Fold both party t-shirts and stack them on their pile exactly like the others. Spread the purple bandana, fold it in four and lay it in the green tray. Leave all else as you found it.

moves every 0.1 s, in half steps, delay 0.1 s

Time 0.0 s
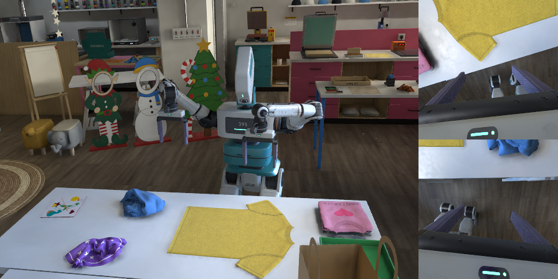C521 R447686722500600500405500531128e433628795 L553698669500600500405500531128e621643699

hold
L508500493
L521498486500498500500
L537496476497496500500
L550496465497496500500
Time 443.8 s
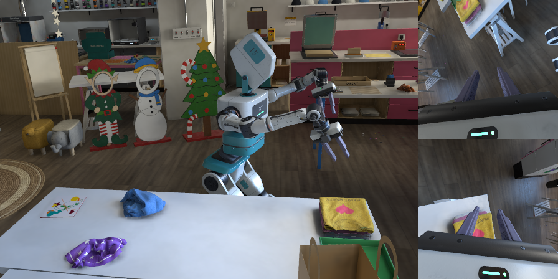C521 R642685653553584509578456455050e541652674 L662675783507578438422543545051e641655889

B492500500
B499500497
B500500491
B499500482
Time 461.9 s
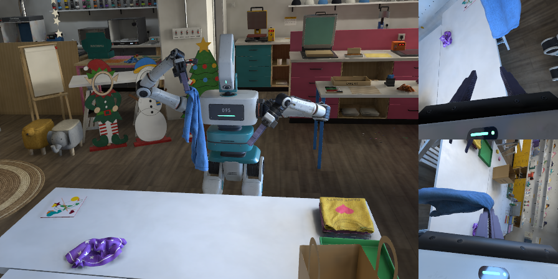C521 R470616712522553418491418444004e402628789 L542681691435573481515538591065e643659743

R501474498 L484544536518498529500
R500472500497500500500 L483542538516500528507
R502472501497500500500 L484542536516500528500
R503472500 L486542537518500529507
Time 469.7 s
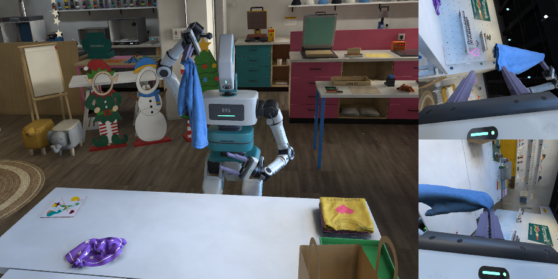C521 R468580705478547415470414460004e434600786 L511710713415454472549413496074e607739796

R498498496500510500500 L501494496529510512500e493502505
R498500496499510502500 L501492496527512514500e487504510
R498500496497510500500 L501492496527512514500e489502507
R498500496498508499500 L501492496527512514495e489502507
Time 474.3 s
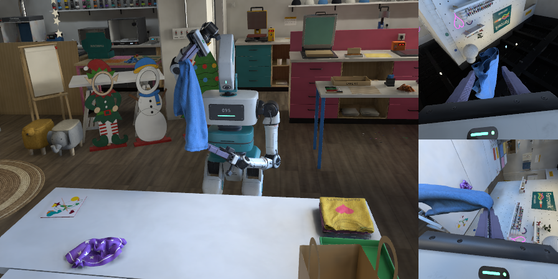C521 R465579701448547428457413474004e454596782 L488682698428444459549500413075e583743780

hold
L502500501500500500483
hold
L500500500
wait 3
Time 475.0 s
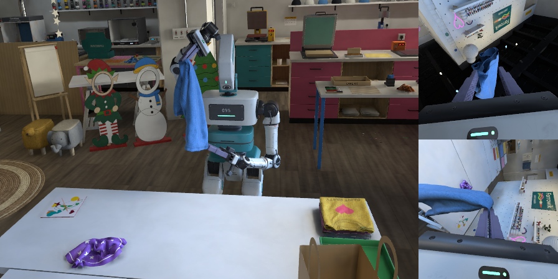C521 R465579701448547428457413474004e454596782 L488682698428444459549500413058e584743780

L500500500500500500481
hold
hold
hold
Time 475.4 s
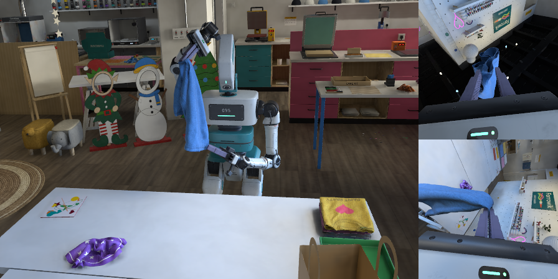C521 R465579701448547428457413474004e454596782 L488682698428444459549500413039e583743780

L500500500500500500481
hold
L500500500500500500497
L500500500500500500490
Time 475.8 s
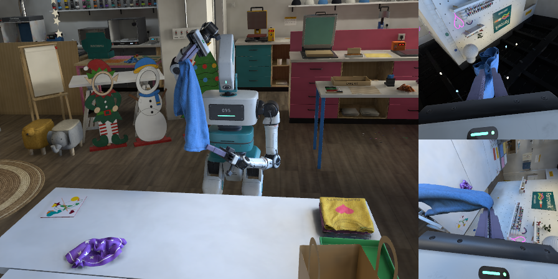C521 R465579701448547428457413474004e454596782 L488682698428444459549500413020e583743780

L500500500500500500492
L500500500500500500495
hold
hold
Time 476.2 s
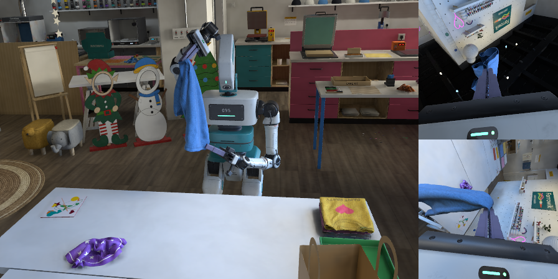C521 R465579701448547428457413474004e454596782 L488682698428444459549500413003e583743780

hold
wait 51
R497502500 L498494503496500499500
R493504502500498500500 L494486508488500499500
R489508504501494498500 L491480511481500495500
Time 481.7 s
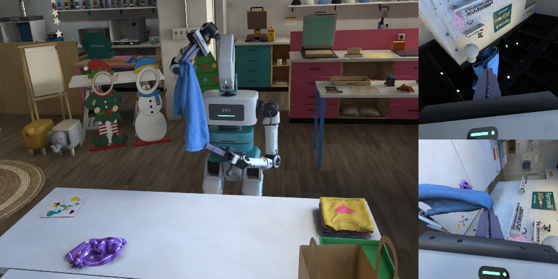C521 R465579701448547428458413474004e454597782 L488681699428443461549497413003e583742780

R487510507501494498500 L489476514475500493500
R487512507501492498500 L486472517471500492500
R484514508501492498500 L488470519471500492500
R481514508501492498500e460504512 L488468519469500491500
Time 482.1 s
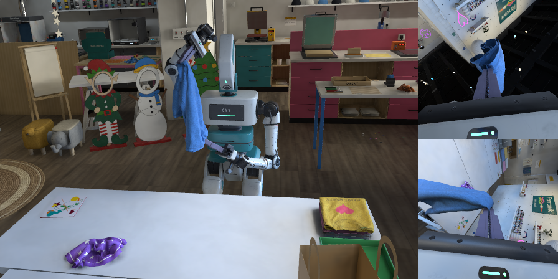C521 R462582702453548426459414471004e447597783 L486675702425440472549478415003e582742775

R481516508503492500500 L487470520466500491500
R481516511503492500500 L490472520466500491500
R480520510502492497500 L491472518469500491500
R479520511502492497500 L491474518469500491500
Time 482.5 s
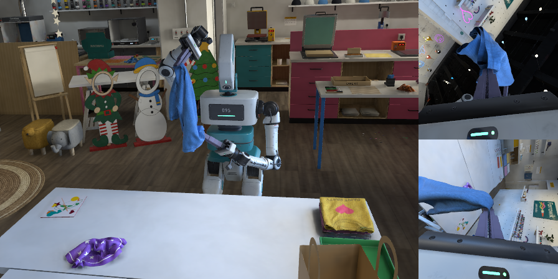C521 R458585704458549424460414467004e437599786 L483669706421440487547455424003e582740768

R479518511501492498500 L492476519468502493500
R477518513501492498500 L495476516468500493500e508482458
R476522512503492500500 L496476515468500493500
R476524512503492500500 L496478518467500494500
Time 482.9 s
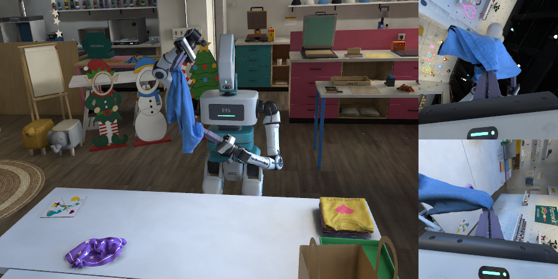C521 R453590707463550422461415464004e428603788 L482663710417444502543435438003e583736759

R475524513501492498500 L496480518467498494500
R473524515501492498500 L496480518468498495500
R470526515503492500500 L496480518468498495500
R470528515504492498500 L499480514468498493500
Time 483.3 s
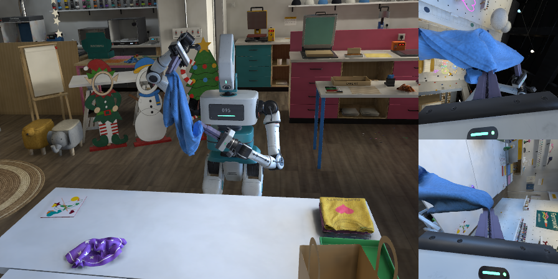C521 R447595710469551420463416461004e418608790 L481659714415449514541420457003e584732751

R470528515502492497500e459528524 L499482514468498493500
R472528516501492498500 L499484514467500494500
R472528516501492498500 L499484514467500494500
R475530513503492500500 L501482511468498495500
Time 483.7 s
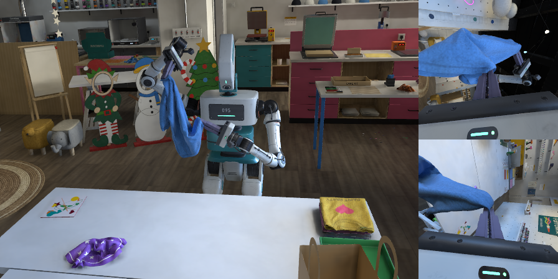C521 R441601714474552419465417457004e409614795 L480655717413458526537409479003e584727743

R476530514503492500500 L500484510469498494500
R476528514501492498500 L501486508467498494500
R475528516501492498500 L502486507467498494500
R476530514503492500500 L502486507468498495500
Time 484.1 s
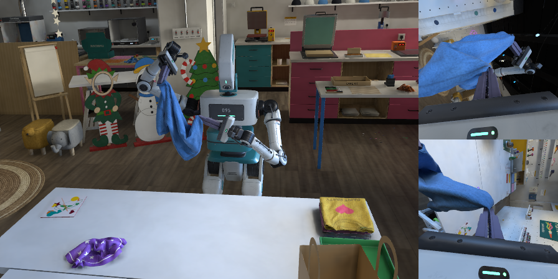C521 R435608717480553418467417454004e402622799 L481651720411470533533406504003e585721736

R476528514503492500500 L504488508468500495500
R478530516501492498500 L505488507468500495500
R478530516501490498500 L503486505467498494500
R479530514503490500500 L505488504467498494500
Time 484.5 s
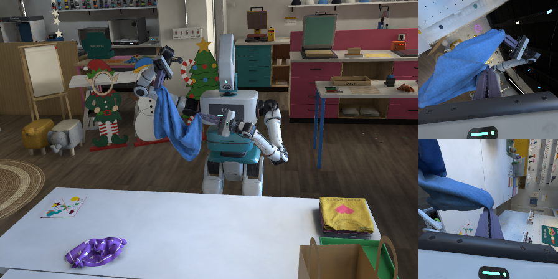C521 R430615720485554417470418452004e396630804 L482648721410482539530409527003e585714730

R483530512504492498500 L505488504468498495500
R487528510501492498500 L504488501468498495500
R490528510501492498500 L504488501467498494500
R493528509503492500500 L506488499467498494500
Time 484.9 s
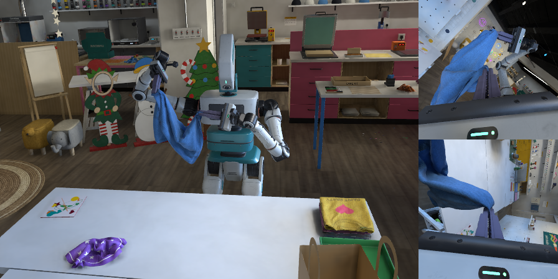C521 R426621723491555417472419449004e392638809 L483646721409496540526417550003e586705724

R497526508503490500500 L505488497468498495500
R498526506501490498500 L507488495469498494500
R496528505501492498500 L508486496468500493500
R498526506501492498500 L509486495467500494500
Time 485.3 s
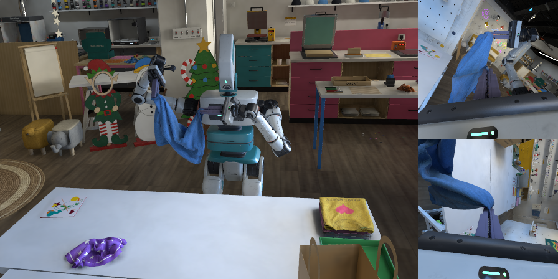C521 R425627724498556417476420446004e389644813 L484643721408510538522431569003e586696719

R498526506503490500500 L511488493468498495500
R498526506503490500500 L512488491468498495500
R499526504501492498500 L512486491467498494500
R500526503501492498500 L512486491468498493500
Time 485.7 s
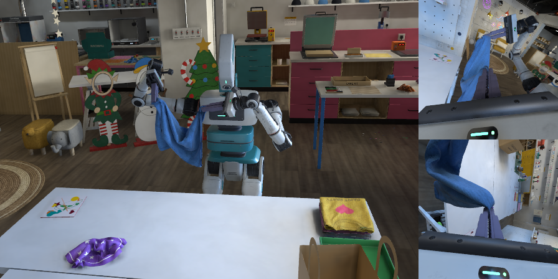C521 R425633725504558418479421443004e388649817 L486640719409523533519450585003e587687716

R502526504503490500500 L512486491468498493500
R503526502503490500500 L513484490468498493500
R504526501501492498500 L514484488468498493500
R507526501501490498500 L514482485468498493500
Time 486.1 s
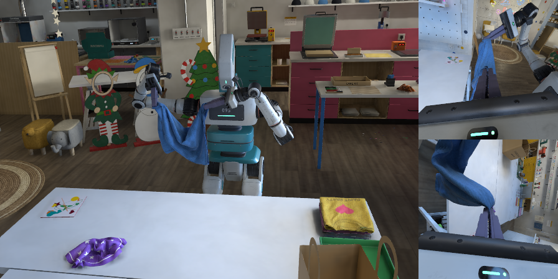C521 R425639726510559419482421441004e387653821 L489637717410535525515472595003e588678714

R508526499501490498500 L515482484468496493500
R511524499501490498500 L516482482468496493500
R514526498503490500500 L516480482468498493500
R512526497503490500500 L518478484468498493500
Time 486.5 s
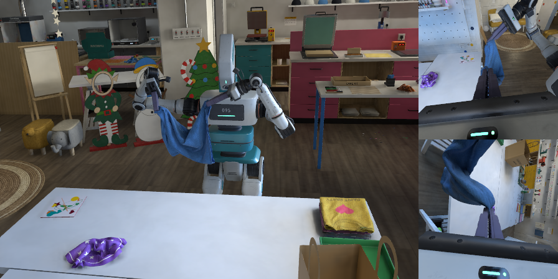C521 R428645726516559421486422439004e387657824 L493633713412545513512496599003e589668713

R512526497501490498500 L518480484469496491500
R514526498501492498500 L520478485469496491500
R515524497501492498500 L521476486468498493500
R517524495 L521476486467496490500
